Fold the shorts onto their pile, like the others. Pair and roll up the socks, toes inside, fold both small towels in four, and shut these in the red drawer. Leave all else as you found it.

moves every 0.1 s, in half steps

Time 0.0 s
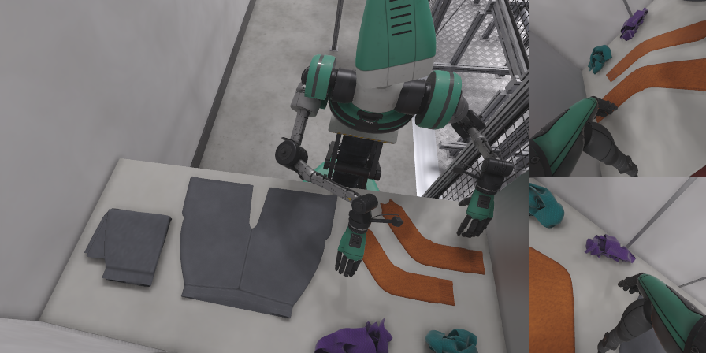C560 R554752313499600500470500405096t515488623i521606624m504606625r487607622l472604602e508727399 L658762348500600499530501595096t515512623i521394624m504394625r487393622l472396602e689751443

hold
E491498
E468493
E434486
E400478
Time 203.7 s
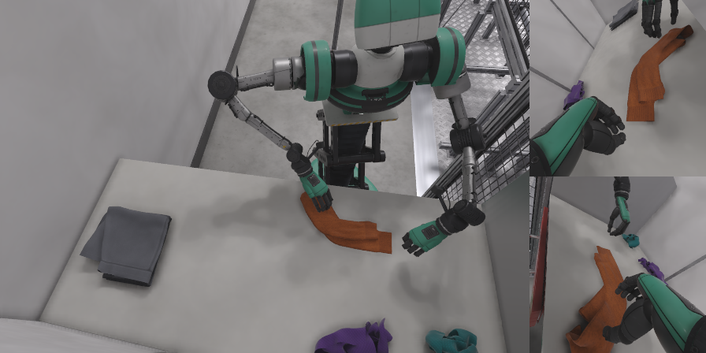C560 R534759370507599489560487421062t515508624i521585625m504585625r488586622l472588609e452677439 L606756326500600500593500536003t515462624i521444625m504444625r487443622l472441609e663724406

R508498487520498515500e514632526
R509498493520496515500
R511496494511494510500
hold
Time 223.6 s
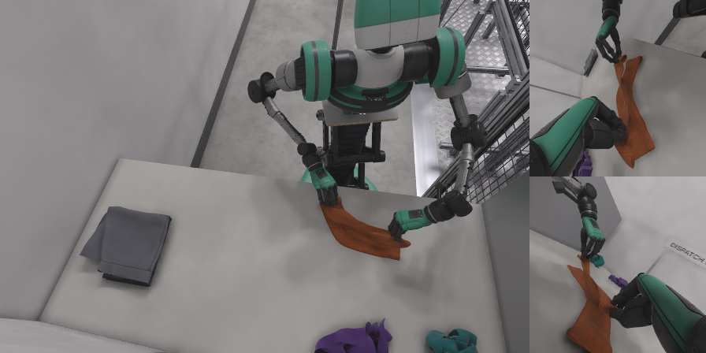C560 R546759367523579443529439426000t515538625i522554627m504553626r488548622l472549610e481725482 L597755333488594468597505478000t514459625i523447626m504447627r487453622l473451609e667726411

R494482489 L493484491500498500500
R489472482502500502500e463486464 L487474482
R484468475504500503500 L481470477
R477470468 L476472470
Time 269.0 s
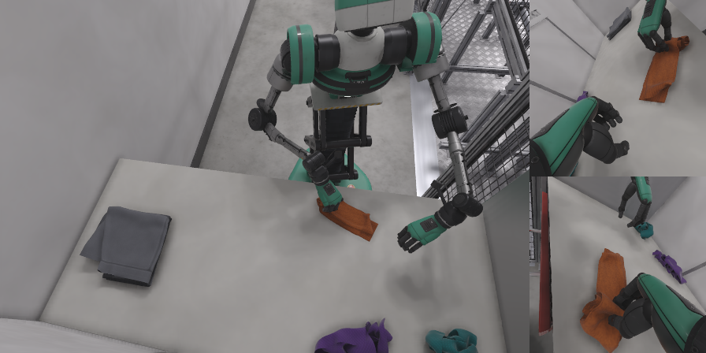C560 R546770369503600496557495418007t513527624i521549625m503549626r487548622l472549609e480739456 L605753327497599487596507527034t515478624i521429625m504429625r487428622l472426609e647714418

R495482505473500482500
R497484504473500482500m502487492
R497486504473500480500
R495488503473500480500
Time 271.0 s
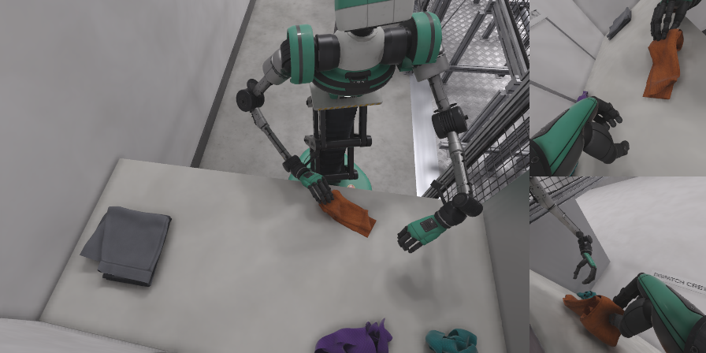C560 R543762372552540425523409467006t513530624i521551626m504551628r487549623l472549609e468732478 L605753327497599487596507528034t515478624i521429625m504429625r487428622l472426609e647714418

R492506513494500497500
R495502505
hold
R500500500
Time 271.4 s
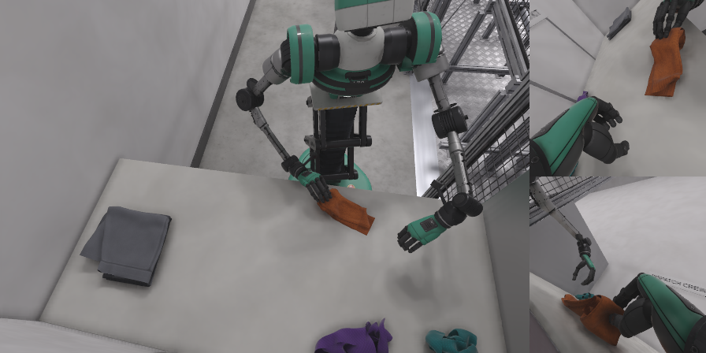C560 R542763374553538424522407469006t513530624i521551626m504551628r487549623l472549609e467732479 L605753327497599487596507528034t515478624i521429625m504429625r487428622l472426609e647714418

hold
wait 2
R498500502498500498500
R493502505
R489504508498498500500
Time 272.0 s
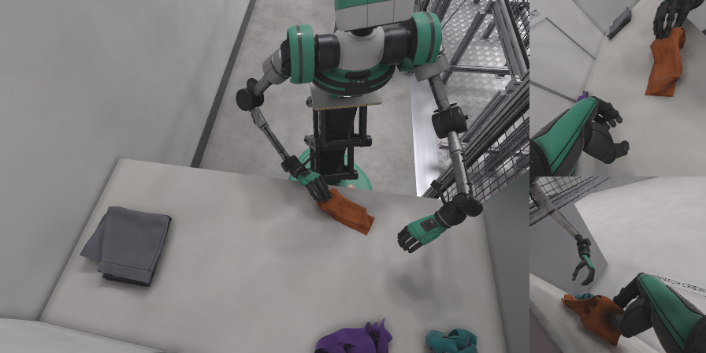C560 R541763374553537424521407469006t513530624i521551626m504551628r487549623l472549609e467732479 L605753327497599487596507528034t515478624i521429625m504429625r487428622l472426609e647714418

R486506512
R486508512502498500500
R486506512504498501500
R486504512506498503500
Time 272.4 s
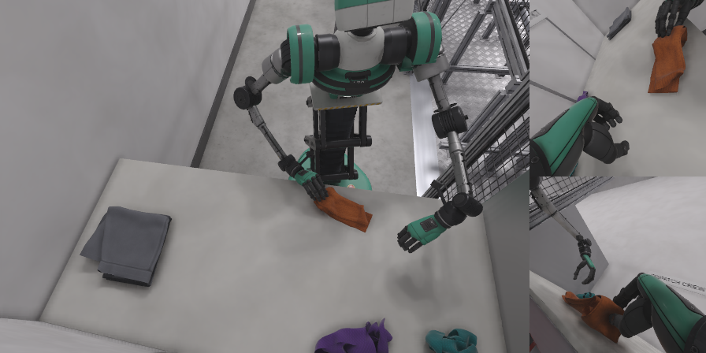C560 R539765377554538425522408468006t513530624i521551626m504551628r487549623l472549609e465730480 L605753327497599487596507528034t515478624i521429625m504429625r487428622l472426609e647714418

R484506512507498505500
R484506510509498507500
R486506510511496508500
R486506510513498510500
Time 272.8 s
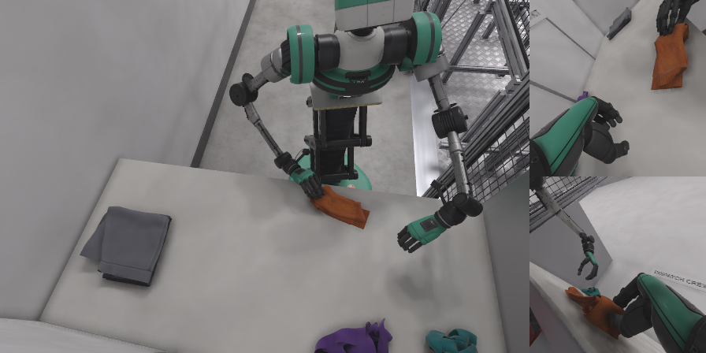C560 R536766379553546429527411463006t513529624i521551626m504551628r487549623l472549609e461726481 L605753327497599487596507528034t515478624i521429625m504429625r487428622l472426609e647714418

R486508510513498510500
R489506508513498510500
R493504507513498510500
R495502503511498508500
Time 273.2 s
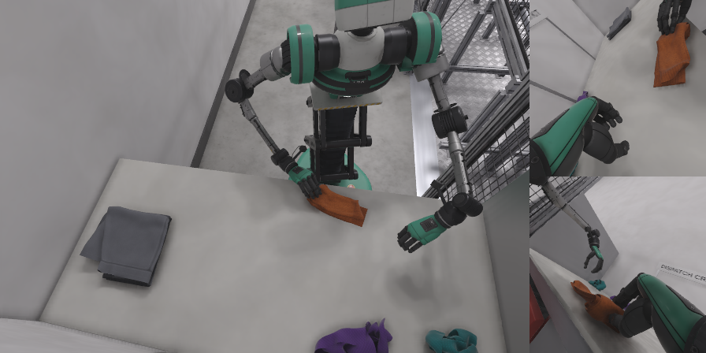C560 R533768381550556434534417455006t513529624i521550626m504551628r487549623l472549609e457721482 L605753327497599487596507528034t515478624i521429625m504429625r487428622l472426609e647714418

R497502504507498505500
R500502502504500503500
R500500500
hold
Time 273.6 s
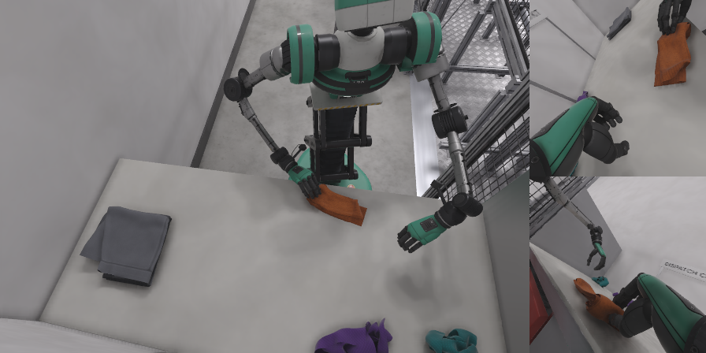C560 R533768382549559436536419453006t513529624i521550626m504551628r487549623l472549609e456720482 L605753327497599487596507528034t515478624i521429625m504429625r487428622l472426609e647714418

hold
Rt506539483i497476488
Rt505529490i498487494m500494495r500505500l499506501
Rt503508498i500507499m499510498r500514501l498518501
Rt502491501i501517500m500521498r500520500l500525500
Rt502487501i502520500m500519498r500521499l501517499
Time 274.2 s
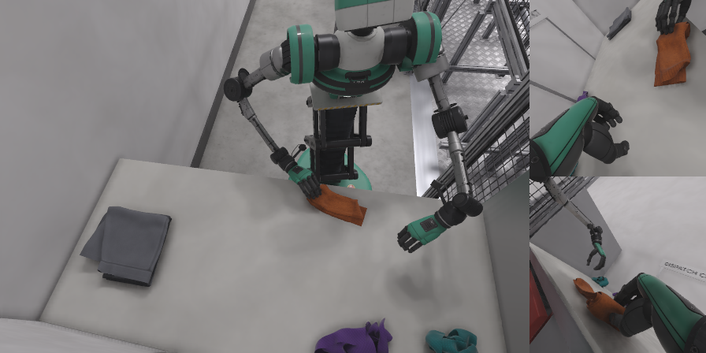C560 R533769381549559436536420453015t514530624i520560626m504561626r487562623l470566611e456720482 L605753327497599487596507528034t515478624i521429625m504429625r487428622l472426609e647714418

Rt502486500i501519498m501517498r501512498l501508499
Rt501493500i500510499m500506500r501507499l501505499
Rt500498500i500502500r501502500
Rm500498501r500501500
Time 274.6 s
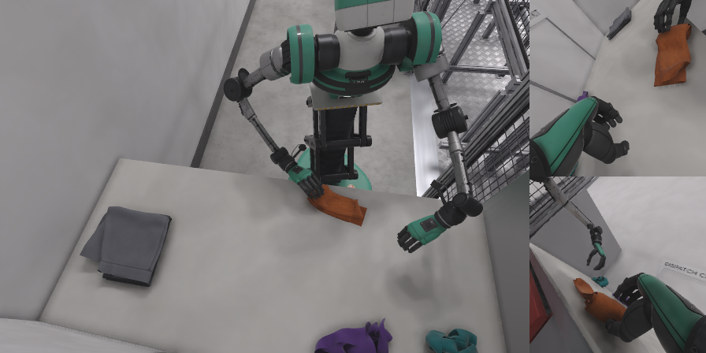C560 R533768381549559436536419453042t515519624i521577625m504576625r487574622l472575609e456720482 L605753327497599487596507528034t515478624i521429625m504429625r487428622l472426609e647714418

R500498500
R500496500i500499500
R500494500
R500494502t500501500
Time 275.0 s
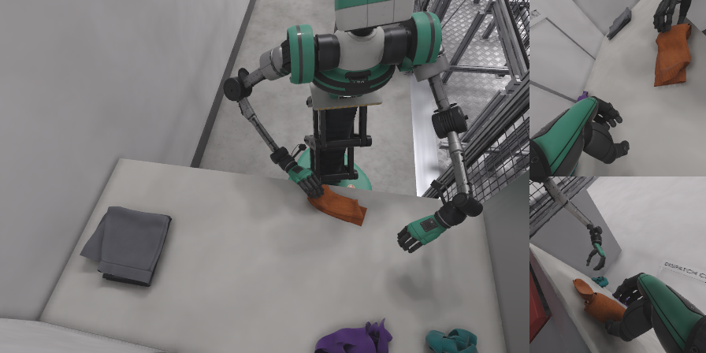C560 R533768381549559436536419453041t515518624i521575626m504574626r487575622l472577609e456720482 L605753327497599487596507528034t515478624i521429625m504429625r487428622l472426609e647714418

R497492504
R497492506
R497492506
R495492505
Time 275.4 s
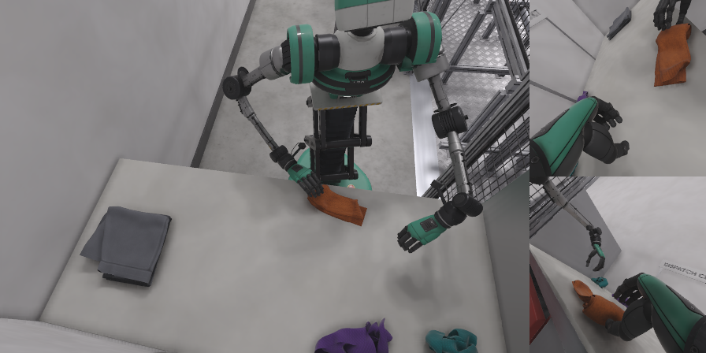C560 R532766382549559436536420453040t515519625i521574626m504574626r487575622l472577609e455718483 L605753327497599487596507528034t515478624i521429625m504429625r487428622l472426609e647714418

R493490507
R492488511
R489484517502500502500
R485478520
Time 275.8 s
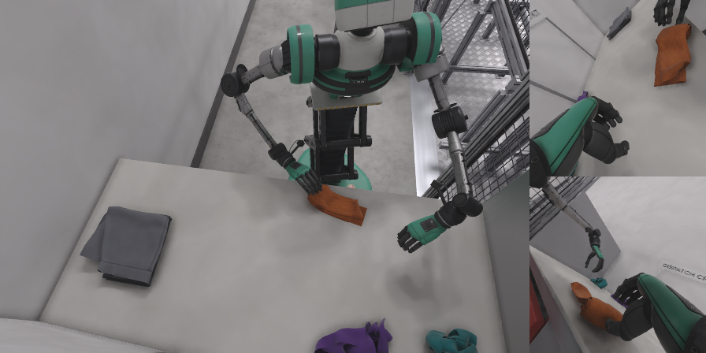C560 R530764385549560437536420452040t515519625i521574626m504574626r487575622l472577609e454715485 L605753327497599487596507528034t515478624i521429625m504429625r487428622l472426609e647714418

R485474516507498507500
R491470509511496510500
R502468498516494515500
R510472487521494520500
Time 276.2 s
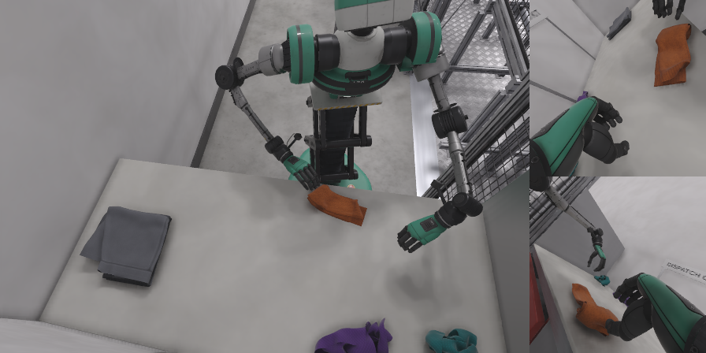C560 R529758387546568443543426448040t515519625i521574626m504574626r487575622l472577609e449707486 L605753327497599487596507528034t515478624i521429625m504429625r487428622l472426609e647714418

R519480481523494522500
R522486477523492522500
R526492474521492521500
R529494472519494519500e512534459
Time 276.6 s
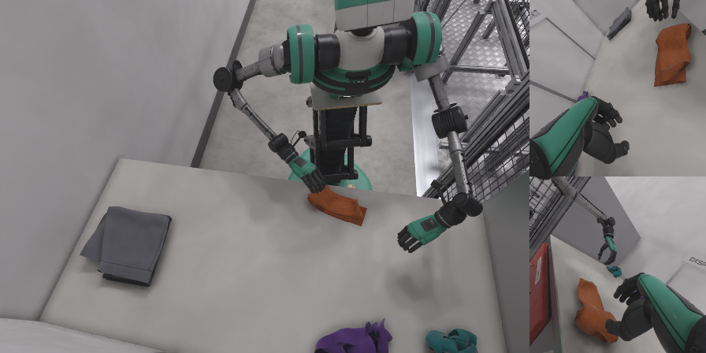C560 R533756383537583457556444440040t515519625i521574626m504574626r487575622l472577609e449708479 L605753327497599487596506528034t515478624i521429625m504429625r487428622l472426609e647714418

R531496472520496517500e521544459
R530496474522494518500e520538448
R528496476521492520500
R528498478521492521500
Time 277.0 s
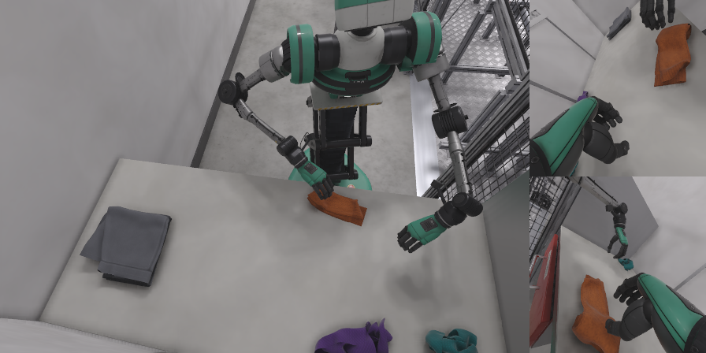C560 R538756377526592471565461435040t515519625i521574626m504574626r487575622l472577609e453716469 L605753327497599486596506528034t515478624i521429625m504429625r487428622l472426609e647714418

R525500480523494524500
R523500481523494522500
R521500485521494520500
R516502490520494517500
